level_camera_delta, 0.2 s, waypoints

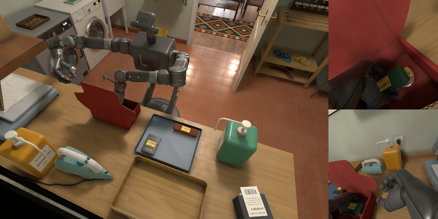R -491 677 764, 73 60 -33, -41 -1 -91, 20, tips 15 29 124, 21 64 126, 4 64 125, -12 65 122, -28 67 109. L -265 857 680, 0 100 0, 35 0 94, 47, tips 14 -15 124, 21 -76 126, 4 -77 125, -13 -78 122, -28 -73 109. Base. Camera 897, 2 77 63, 100 -3 0

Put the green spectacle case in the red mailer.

R501500498501501501499t500500500i500499500m500501500r500500500l500500500 L500500500500500500485t501486498i500507499m500504499r500502500l500500500 B500500500
